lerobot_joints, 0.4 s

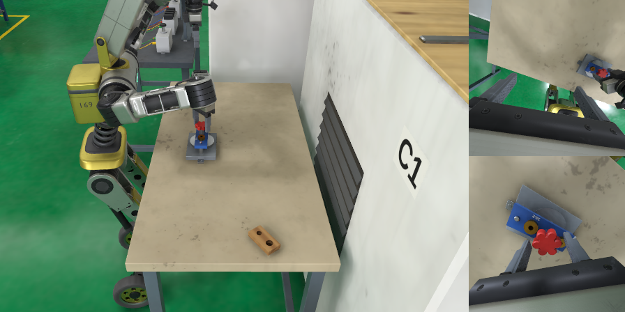R joints 109 20 -109 114 -78 72 55, 344 -31 955, -1 0 -100, -56 83 1, 62. L joints 143 54 -107 104 -54 109 -128, 349 250 1206, 0 0 -100, 0 -100 0, 110. Torso joints 410. Base. Camera 244 -1372 1820, 14 78 -60, 99 -16 2
{"right_j1.pos": 109.1, "right_j2.pos": 20.0, "right_j3.pos": -109.2, "right_j4.pos": 114.4, "right_j5.pos": -77.8, "right_j6.pos": 71.5, "right_j7.pos": 55.2, "right_grip.pos": 56, "left_j1.pos": 142.9, "left_j2.pos": 53.9, "left_j3.pos": -106.6, "left_j4.pos": 104.0, "left_j5.pos": -53.5, "left_j6.pos": 108.5, "left_j7.pos": -128.3, "left_grip.pos": 100, "t1.pos": 409.6, "forward.pos": 0.0, "left.pos": 0.0, "turn_left.pos": 0.0}

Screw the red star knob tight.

{"right_j1.pos": 105.8, "right_j2.pos": 20.6, "right_j3.pos": -105.9, "right_j4.pos": 114.4, "right_j5.pos": -80.1, "right_j6.pos": 75.0, "right_j7.pos": 3.0, "right_grip.pos": 56, "left_j1.pos": 142.9, "left_j2.pos": 54.0, "left_j3.pos": -106.6, "left_j4.pos": 104.1, "left_j5.pos": -53.5, "left_j6.pos": 108.5, "left_j7.pos": -128.3, "left_grip.pos": 100, "t1.pos": 410.0, "forward.pos": 0.0, "left.pos": 0.0, "turn_left.pos": 0.0}
